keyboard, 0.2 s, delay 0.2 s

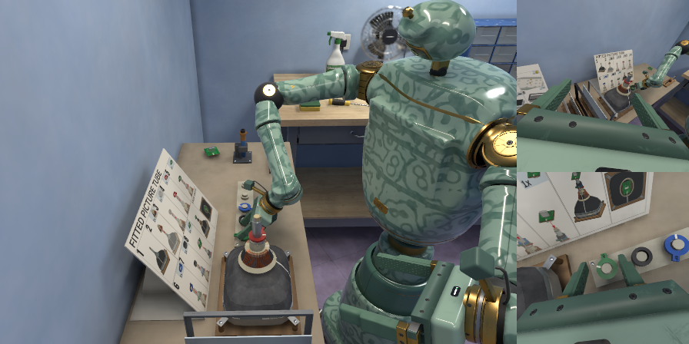R -51 786 863, -62 78 8, 11 -1 99, 55. L 148 410 334, -77 31 56, 61 7 79, 110. Base. Camera 1620, 0 56 83, 100 1 0

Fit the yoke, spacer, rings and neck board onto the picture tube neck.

R> f7
